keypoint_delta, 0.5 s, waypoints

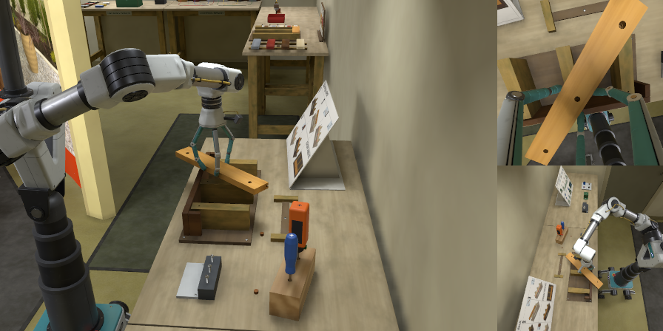R -116 675 1314, 0 100 -3, -72 -2 -69, 63, tips 0 -47 199, 28 18 199, -28 18 199. Base. Camera 815, -1 45 89, 100 2 0

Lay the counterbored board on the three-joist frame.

R486502510504498463496500534t500522497i498485498m502485498 B500500500
